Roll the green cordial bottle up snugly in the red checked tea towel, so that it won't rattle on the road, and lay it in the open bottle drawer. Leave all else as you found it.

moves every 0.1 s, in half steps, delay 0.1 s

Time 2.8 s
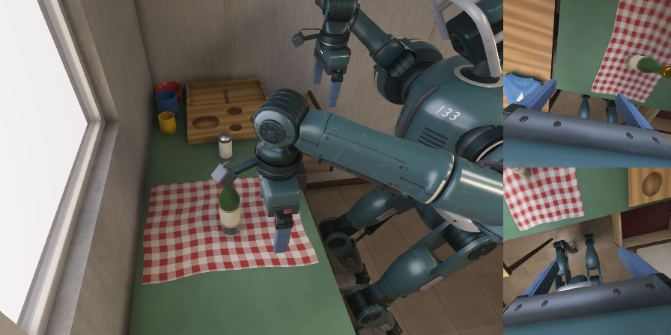C543 R551611444499600500484500599110e562570517 L512616341500600500484500599110e581571313

hold
B502502506
B508506520
B516511538
B522516553
B525519561
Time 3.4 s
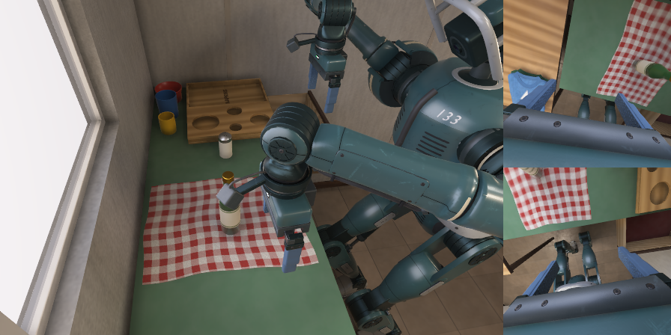C543 R546611434499600500476500597110e554570510 L515616328500600500477500597110e584571307

B525520561
B522517554
B516512539
B508506520
hold
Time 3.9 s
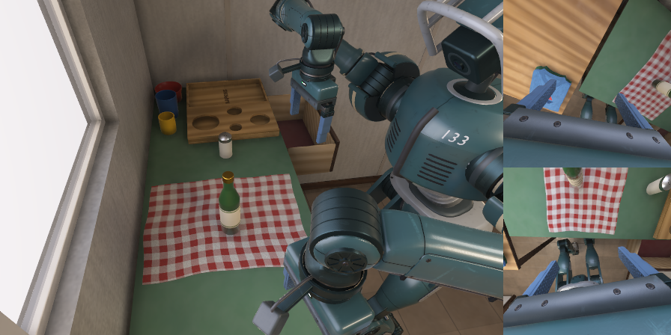C543 R535611406499600500459499591110e527570481 L524616296500600501459500591110e597571288

hold
hold
hold
hold
hold
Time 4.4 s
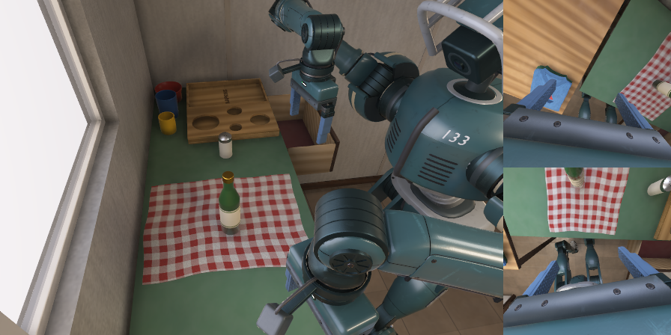C543 R536611406499600500459500591110e526570480 L525616297501600500459500591110e598571287

R480508504497512490500 L504514517500488500495
R458516507492524481500 L509528532500478500490
R447522508491528477500 L508536540500474500500
R447520508491528477500 L511536541500472500493
R447520506491530477500 L511536541500472500500
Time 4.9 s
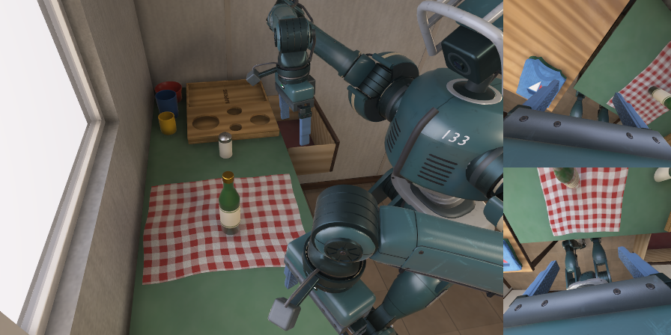C543 R527614407512599494474509596110e525576483 L526622303500600500446500584095e599572287

R447520506491530477500 L510534539500474500495
R447520506491530474500 L509534542500474500500
R447518506489530475500e499520511 L511534541500472500495
R446518507491530477500 L510534539501472502500
R446516507491530477500 L510534539501474502495
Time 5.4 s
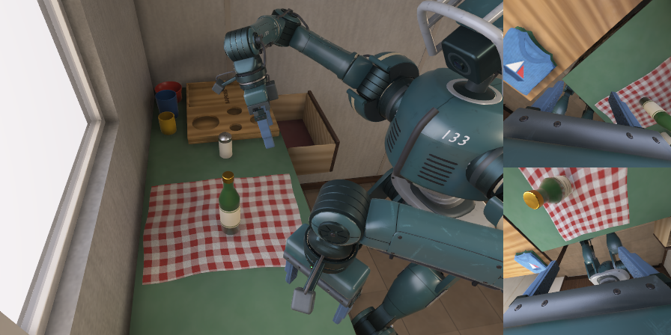C543 R512619409532592477508521597110e524585488 L529632315500600500425500566084e599572286

R447518506491530477500 L510534539502474499500e491496508
R446518504491530477500 L510534539502472499494
R447520503491528477500 L511534541500472500500
R447522503491528477500 L511536541500474500495
R452522502491530477500 L510536539500474500500
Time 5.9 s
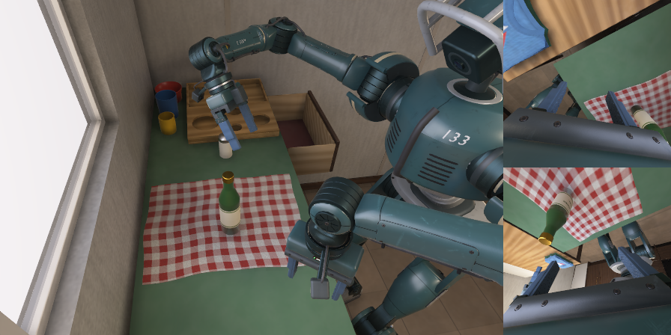C543 R499624409543582461535524590110e523590488 L532640325500600500412500548069e597572288

R455524499491530477500 L510534539500474500495
R458528497491530477500 L509534542500472500500
R462532493491530477497 L509534542500472500495
R468536490491530477500 L511534541501474502500
R474540488491530477500 L510534539501474502494e483494520
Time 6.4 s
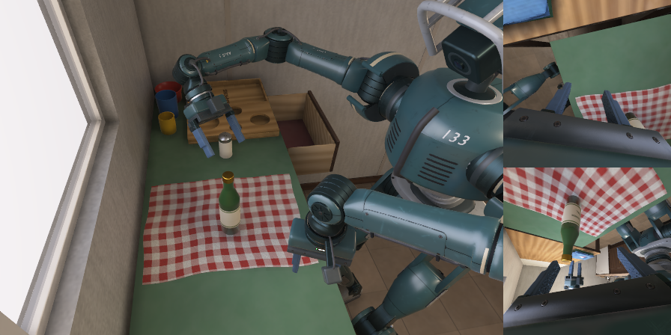C543 R487632408546566440566519573107e520598487 L535650337500600500402500522058e591572292

R481546484491530477500 L510534539500472500500
R486552480491530477495e498526504 L508534540500472500495
R495558475489530475500 L511534541500474500500
R501560473491530477500 L510534539500474500495
R502562475491528477500 L511536541500472500500
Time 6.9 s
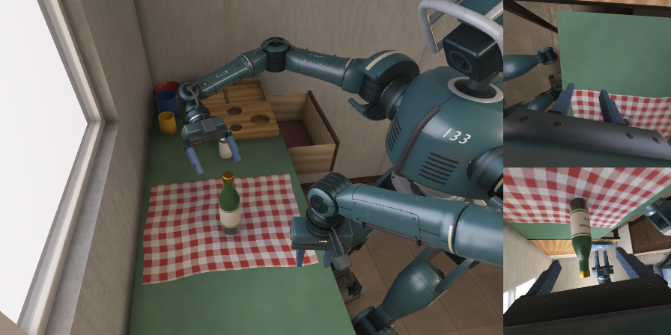C543 R484644403542551425584509553102e521604488 L538658346500600500400500500043e586570297

R501554476492526478500 L508532538500474503500
R500534484 L507520523500484503500
R500512494499506496497
R500498500500502500497
hold
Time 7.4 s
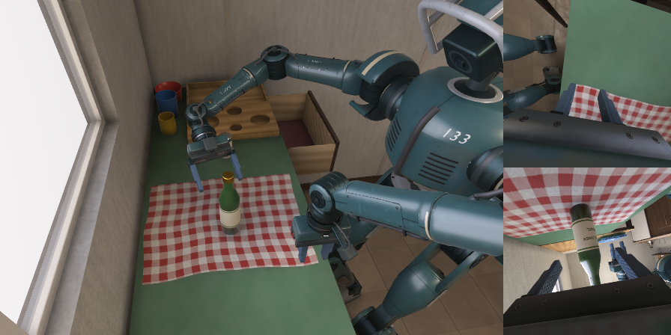C543 R484653399536542417592500540099e521611490 L539664352500600500401499485042e581571302

hold
hold
R509516482
R518532466500500500493
R525544452
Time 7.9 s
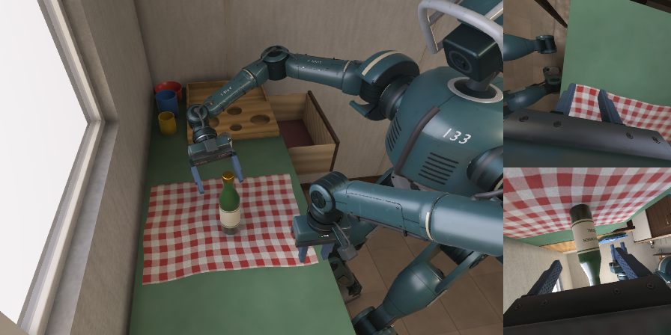C543 R485656397536542417592500539095e521611490 L539663352499600500401499485042e581571302

R527544448498500501480e488514476
R525538450
R521526456500500500465
R511514473
R504506489500500500477
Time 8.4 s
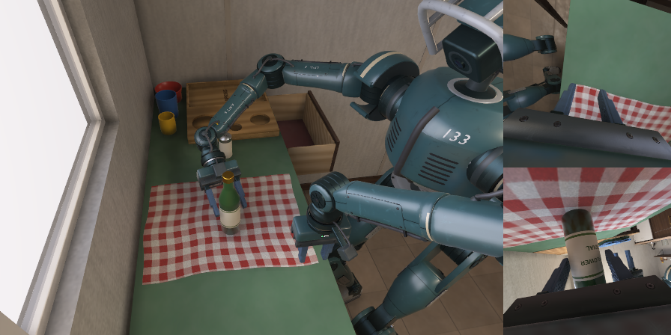C543 R491665385536542417592500540061e519615484 L539663352499600500401499485042e581571302

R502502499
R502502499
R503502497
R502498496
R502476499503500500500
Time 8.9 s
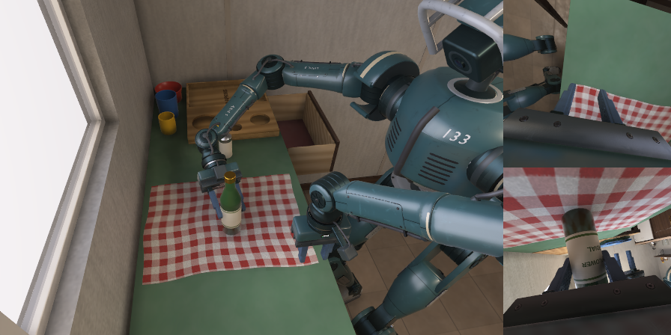C543 R491665384536542417592500539053e518616483 L539663352499600500401499485042e581571302

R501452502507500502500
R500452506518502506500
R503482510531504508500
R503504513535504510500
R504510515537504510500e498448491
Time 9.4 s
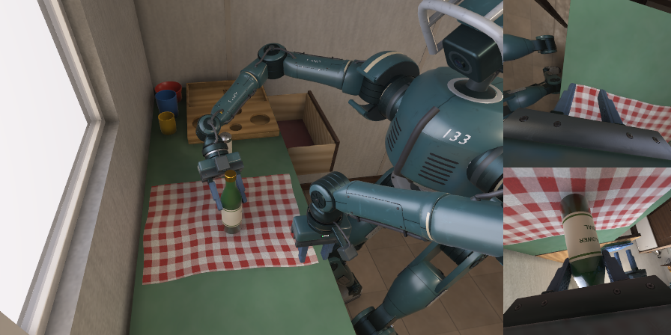C543 R492658385532556424593498537054e518608485 L539663352499600500401499485042e581571302

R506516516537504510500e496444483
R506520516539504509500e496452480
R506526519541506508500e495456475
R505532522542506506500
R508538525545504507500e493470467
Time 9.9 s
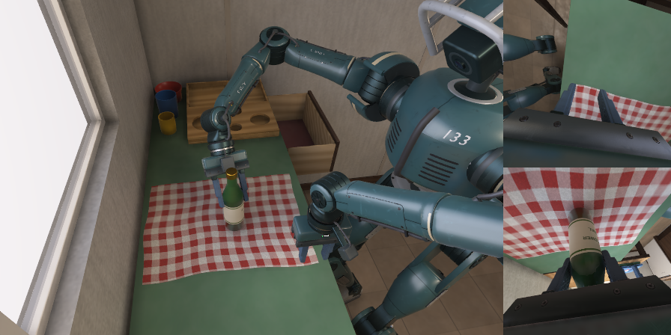C543 R492659388519582446595498531053e518592480 L540663352499600500401499485042e581571302

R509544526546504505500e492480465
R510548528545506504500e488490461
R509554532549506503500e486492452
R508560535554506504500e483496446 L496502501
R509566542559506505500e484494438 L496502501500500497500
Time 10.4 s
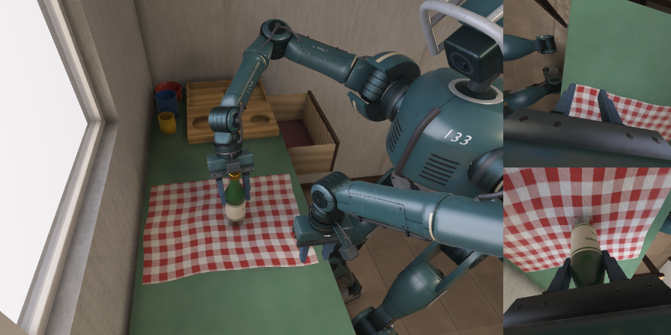C543 R493660390510594466596499526053e517588475 L540663352499600500401499485042e582571302

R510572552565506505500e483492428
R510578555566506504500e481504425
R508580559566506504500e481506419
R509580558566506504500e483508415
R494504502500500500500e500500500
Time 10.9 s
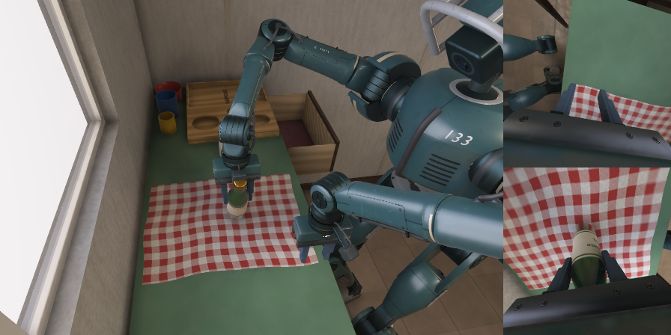C543 R495662393498600500598502520053e515584462 L540663352500600500401500485042e581572302

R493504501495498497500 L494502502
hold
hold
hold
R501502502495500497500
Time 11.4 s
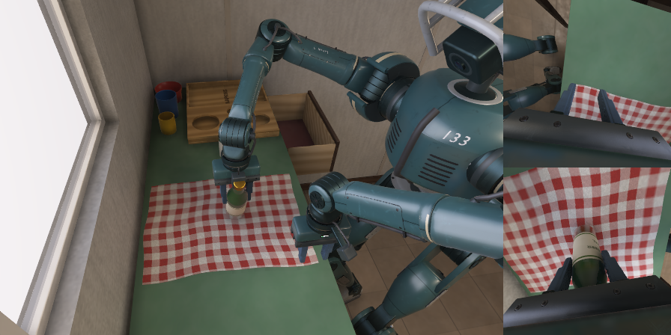C543 R494662393498600499598502520053e515584463 L539663352500600500401500485042e581572302

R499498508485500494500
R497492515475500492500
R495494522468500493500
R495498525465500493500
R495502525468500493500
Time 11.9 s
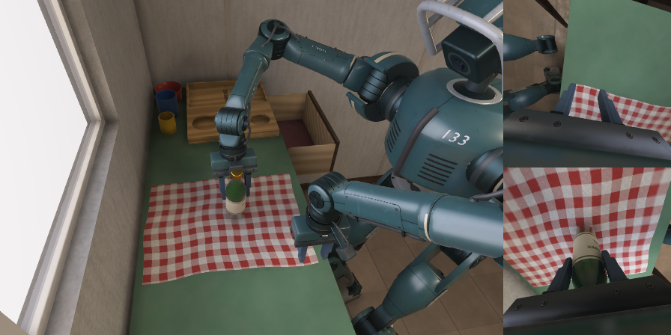C543 R493661398504597477598501520053e518589478 L539663352500600500401500485042e581572302

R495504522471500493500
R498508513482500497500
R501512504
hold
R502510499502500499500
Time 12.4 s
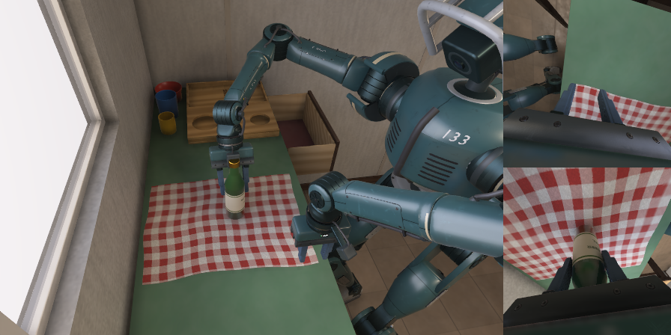C543 R492662401506593463598501520053e521594487 L539663352500600500401500485042e581572302

hold
hold
R502508499500500500510
R500504500500500500531
hold
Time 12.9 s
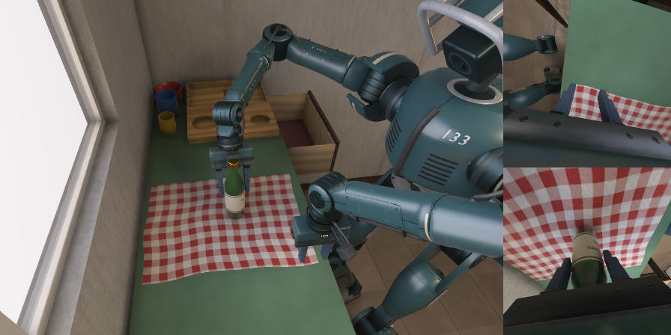C543 R492663400507593463598501520063e521594486 L539664352500600500401500485042e581572302

hold
hold
R502500499499500498500
R502500499489500496500
R502498499475500495500
